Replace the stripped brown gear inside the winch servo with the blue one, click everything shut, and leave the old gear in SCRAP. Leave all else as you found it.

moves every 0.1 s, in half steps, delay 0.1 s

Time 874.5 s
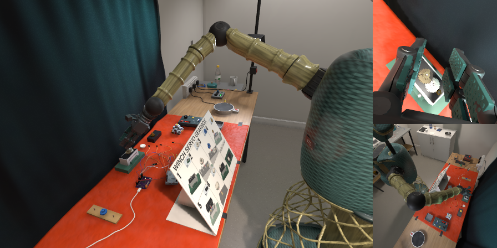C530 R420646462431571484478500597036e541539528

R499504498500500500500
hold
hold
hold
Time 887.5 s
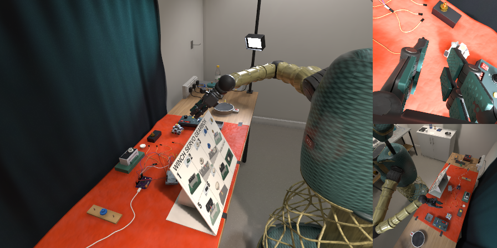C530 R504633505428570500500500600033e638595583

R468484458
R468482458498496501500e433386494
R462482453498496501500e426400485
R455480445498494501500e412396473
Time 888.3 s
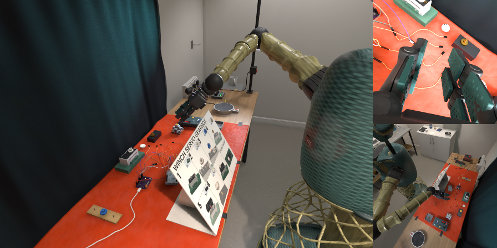C530 R485624482428570495493500600033e599546572

R432468417499492503503
R434472416498492501500
R431478413500492500500
R431486413501494502500
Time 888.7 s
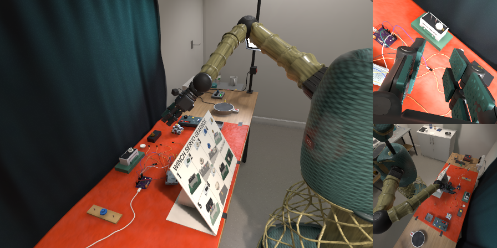C530 R468618462428569491488500599036e578532557

R433492412499494503500
R435498413499492503503
R436504415
R442510422501494502500
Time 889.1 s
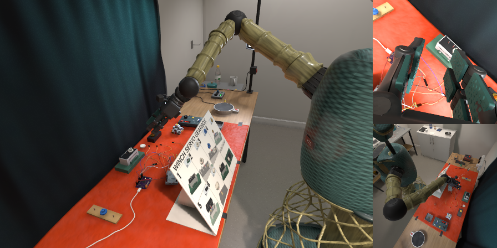C530 R454618443428569488484500599039e559527540

R450512434
R465510454499496503500
R476506472
R488502489
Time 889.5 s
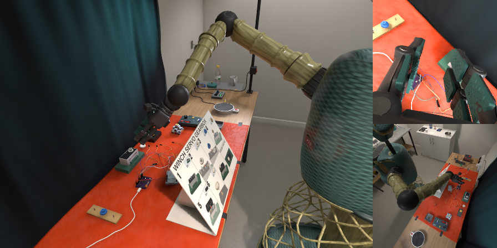C530 R447621434428568486481500598039e548527530

R497500497500498500500
hold
hold
hold
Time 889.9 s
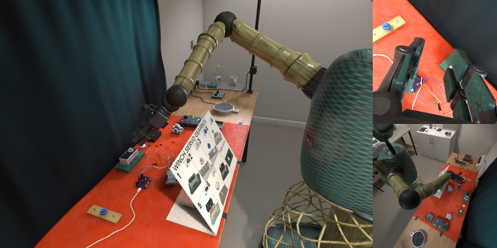C530 R446621434428568486480500598039e548528530

hold
R491508484
R479518467500498500500
R465532448
R456538434500496500503
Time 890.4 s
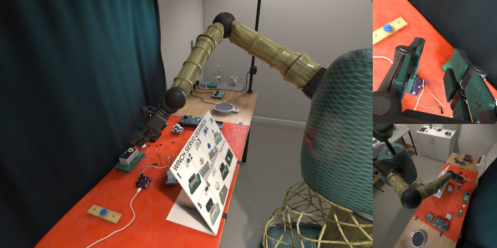C530 R443623429428568485480500598039e542530524

R452542427501494502500
R449544424
R449544424499496503500
R448544422499494503500
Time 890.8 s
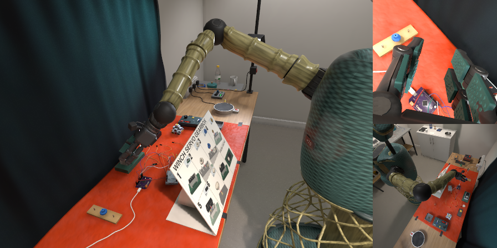C530 R432633413429568483477500597042e529537509

R451544423501494502500
R451544423500494500500
R451546425498494501500
R453550431499496503500
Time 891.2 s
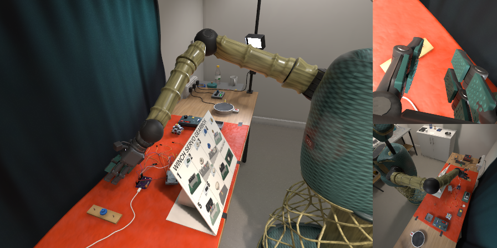C530 R421643397429568480473500596042e519545493

R462552445
R475550462501498502500
R486540477
R492528488
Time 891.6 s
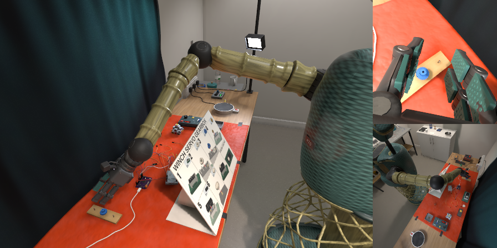C530 R413655386429567479471500596042e514555483

R496518493
R497512497
hold
R500502500
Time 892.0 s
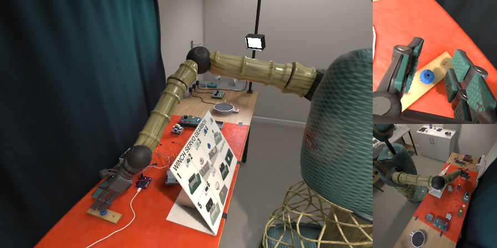C530 R412657385429567479471500596042e513557481

hold
hold
hold
R497518499500500500481
R493534498500500500480
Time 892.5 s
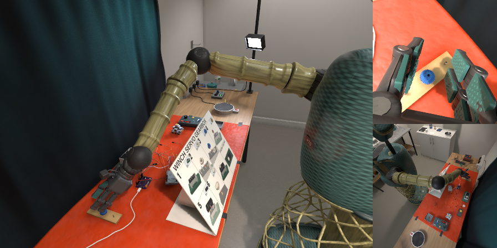C530 R412659385429567479471500596042e513559481

R495532497
R499518498
R502508499
R500504500
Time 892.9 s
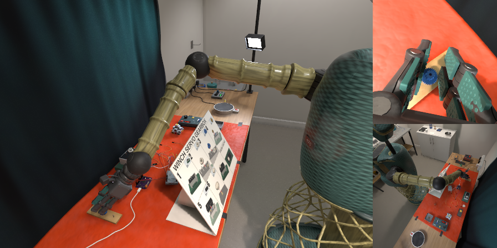C530 R412664385429567479471500596022e512563480

hold
hold
R502498499500500500478
hold
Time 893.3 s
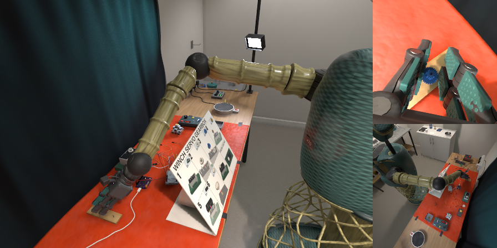C530 R411664385429567479471500596022e512563480

R500500500
hold
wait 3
R500496500
R500490500
